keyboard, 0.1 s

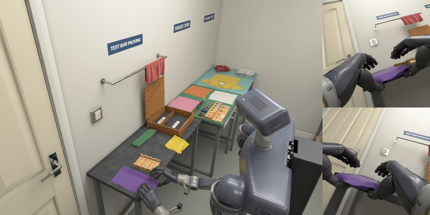R -31 1010 959, -91 42 -1, -41 -88 23, 63, tips 15 6 125, 21 86 126, 4 83 126, -12 84 122, -27 85 109. L -71 1014 878, -44 41 80, 41 88 -23, 63, tips 15 -7 125, 21 -87 126, 4 -83 126, -13 -84 122, -27 -86 109. Base. Camera 1831, 1 48 88, 100 -1 0

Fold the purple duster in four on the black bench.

R> r2 x7 thumb 0 1 0 index 0 -1 0 middle 0 -1 0 ring 0 -1 0 little 0 -2 0 L> d1 r3 x7 thumb 0 -1 0 index 0 4 0 middle 0 1 0 ring 0 1 0
